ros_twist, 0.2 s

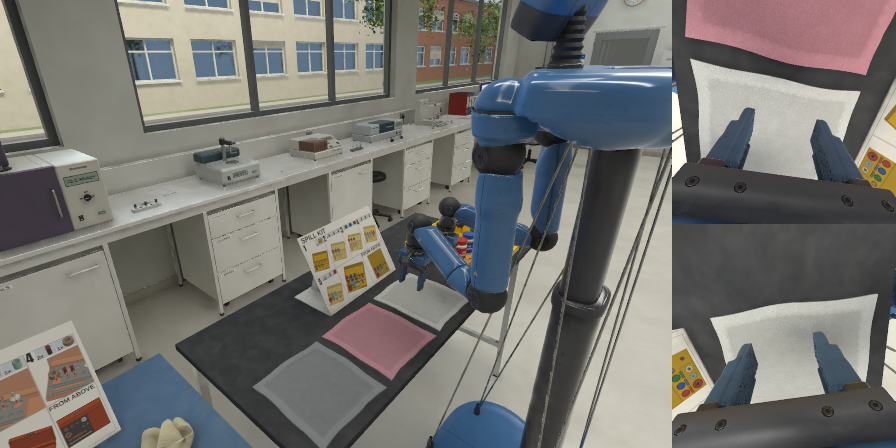R 356 -104 124, 8 0 -100, -100 0 -8, 62. L 356 100 123, 8 0 -100, 100 0 8, 62. Base. Camera -231 1095 832, 63 -67 -39, -74 -68 -3

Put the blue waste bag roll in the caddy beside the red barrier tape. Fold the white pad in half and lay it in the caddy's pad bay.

right_twist: {linear: {x: 0.008, y: 0.037, z: -0.140}, angular: {x: 0.02, y: 0.20, z: 0.00}}
right_gripper: {position: 0.062}
left_twist: {linear: {x: 0.014, y: -0.022, z: -0.139}, angular: {x: -0.01, y: 0.21, z: 0.00}}
left_gripper: {position: 0.062}
cmd_vel: {linear: {x: 0.000, y: 0.000}, angular: {z: 0.00}}
